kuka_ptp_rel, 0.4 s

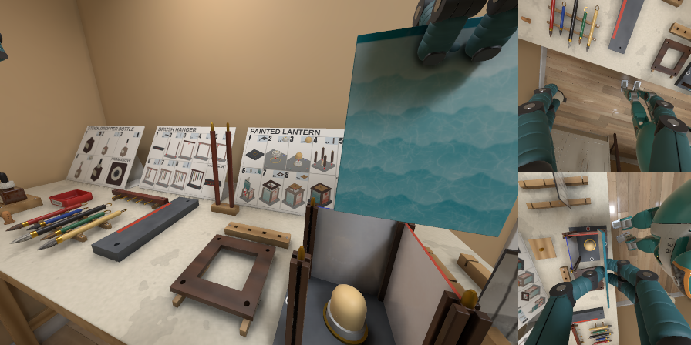R joints 110 60 -65 115 120 -97 -79, 337 -104 341, -10 2 -99, -95 30 10, 0, tips 0 -6 145, 12 7 147, -12 7 146. L joints 97 93 -61 94 -72 110 -62, 415 419 377, -1 0 -100, 1 -100 0, 126, tips 0 75 145, 12 -74 147, -12 -74 147. Torso joints 473. Base. Camera 201 7 291, 95 7 -29, 8 -100 0

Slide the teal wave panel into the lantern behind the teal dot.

R: PTP_REL {A1 -1.16, A2 -3.24, A3 -1.28, A4 2.09, A5 -2.27, A6 3.13, A7 3.86}
R: GRIP(0.5)
R: SET_thumb({thumb_x 0.0, thumb_y -1.3, thumb_z 0.5})
R: SET_middle({middle_x 0.0, middle_y -1.1, middle_z -1.2})
L: PTP_REL {A1 -0.04, A2 0.03, A3 -0.01, A4 -0.01, A5 0.00, A6 -0.03, A7 -0.05}
